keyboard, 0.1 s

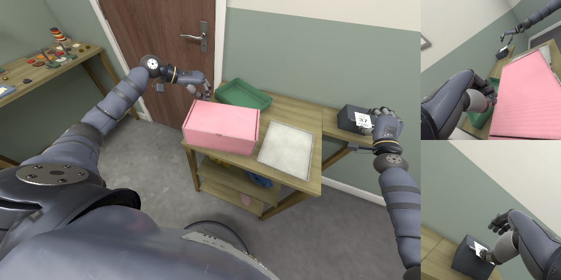R 631 454 420, 32 56 77, 21 -83 52, 49, tips 15 15 125, 21 79 125, 4 78 125, -13 79 122, -28 81 109. L -21 408 506, 42 91 5, -90 42 -11, 0, tips 15 -43 124, 21 -54 126, 4 -50 126, -13 -51 122, -28 -53 110. Base. Camera 584, 0 82 58, 100 0 0

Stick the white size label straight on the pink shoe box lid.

R> d9 f4 x1
